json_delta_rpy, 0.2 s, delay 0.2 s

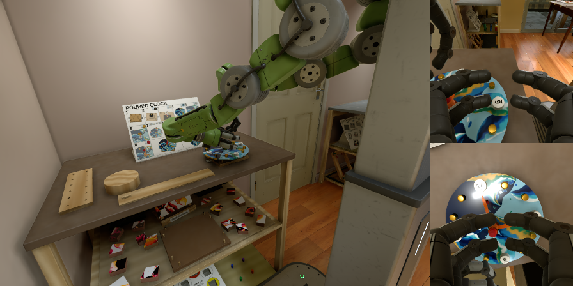R 486 60 951, 10 -2 -99, -27 -96 -1, 8, tips 18 -13 131, 18 11 130, -18 12 130, -18 -12 130. L 373 95 949, -10 -94 -34, -99 11 0, 24, tips 18 20 131, 18 -20 131, -18 -20 131, -18 20 131. Base. Camera -230 537 1211, 81 -47 -34, -51 -86 -5

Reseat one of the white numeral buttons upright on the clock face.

{"right": {"position": {"x": -2.1, "y": -28.2, "z": 11.1}, "rotation": {"roll": 0.0, "pitch": 0.3, "yaw": 0.0}, "grip": 0.25, "thumb": {"thumb_x": 0.0, "thumb_y": -10.9, "thumb_z": 0.1}, "index": {"index_x": 0.0, "index_y": 10.9, "index_z": 0.2}, "middle": {"middle_x": 0.0, "middle_y": 10.9, "middle_z": 0.1}, "ring": {"ring_x": 0.0, "ring_y": -11.0, "ring_z": 0.1}}, "left": {"position": {"x": 7.3, "y": 15.8, "z": 12.2}, "rotation": {"roll": 1.6, "pitch": -0.2, "yaw": 1.5}, "grip": 0.46, "thumb": {"thumb_x": -0.1, "thumb_y": 6.8, "thumb_z": 6.0}, "index": {"index_x": 0.0, "index_y": -7.4, "index_z": 7.7}, "middle": {"middle_x": 0.0, "middle_y": -7.7, "middle_z": 7.2}, "ring": {"ring_x": 0.0, "ring_y": 8.1, "ring_z": 7.4}}}
